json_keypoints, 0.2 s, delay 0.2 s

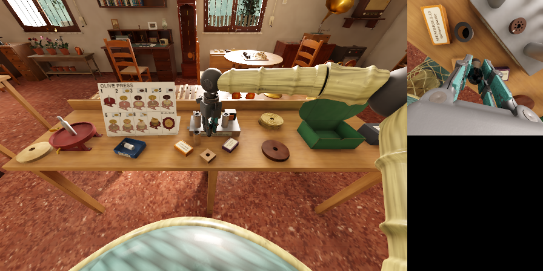R 606 193 135, -1 0 -100, 76 -64 -1, 23. Camera 127 31 562, 68 28 -68, 38 -93 0
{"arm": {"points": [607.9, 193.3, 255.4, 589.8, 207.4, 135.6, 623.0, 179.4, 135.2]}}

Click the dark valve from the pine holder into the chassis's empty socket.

{"arm": {"points": [710.6, 222.3, 278.7, 703.7, 237.8, 158.7, 717.3, 207.0, 158.7]}}
